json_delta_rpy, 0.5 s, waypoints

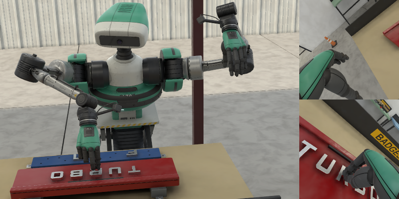R 642 -144 81, 0 0 -100, 100 0 0, 0, tips 15 40 124, 23 48 125, 6 49 125, -10 42 58, -22 41 53. L 447 360 333, 0 0 -100, -100 0 0, 96, tips 15 12 123, 21 -106 124, 4 -106 125, -13 -107 122, -28 -104 102. Base. Camera 2116 -98 811, -94 9 -32, 11 99 -4

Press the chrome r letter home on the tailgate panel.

{"right": {"position": {"x": -0.1, "y": 0.2, "z": -24.2}, "rotation": {"roll": -0.1, "pitch": 0.1, "yaw": -0.1}, "thumb": {"thumb_x": 0.7, "thumb_y": 5.9, "thumb_z": -1.8}, "index": {"index_x": 0.4, "index_y": 1.1, "index_z": -0.5}, "middle": {"middle_x": 0.0, "middle_y": -1.1, "middle_z": -0.6}, "ring": {"ring_x": 0.0, "ring_y": -0.6, "ring_z": 2.0}, "little": {"little_x": 0.5, "little_y": -0.1, "little_z": 1.1}}, "left": {"position": {"x": 0.0, "y": 0.8, "z": -1.1}}}
